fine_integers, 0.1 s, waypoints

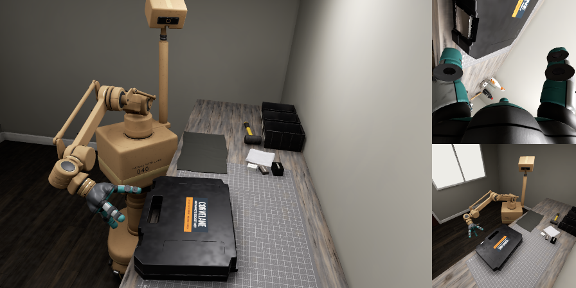R 703 -406 206, 64 58 -51, 37 34 86, 133, tips 0 -79 120, 70 40 119, -70 40 119. Camera 1457 -719 893, -65 60 -47, 64 76 8
70274,-40607,20594,9830,22133,12663,13280,0,-7936,11993,7008,4046,11926,-6985,4033,11937

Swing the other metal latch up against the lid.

70295,-40591,22082,9779,22118,12741,13280,0,-7878,12074,6937,3943,11945,-6897,4020,11951
